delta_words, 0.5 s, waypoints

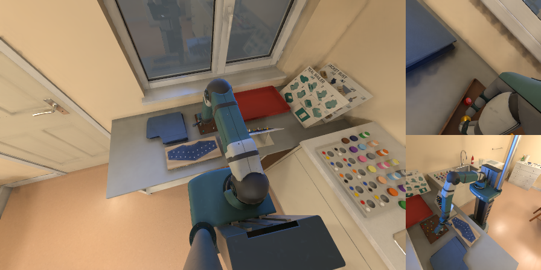R -22 898 636, 0 100 0, -27 0 96, 3, tips 15 33 124, 16 58 126, 6 44 69. Base. Camera 933, 0 86 51, 100 0 0

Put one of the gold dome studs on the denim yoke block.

R right 29 up 46 near 69 cw 1 close 3t500504499i500496498m500500500 B500500500
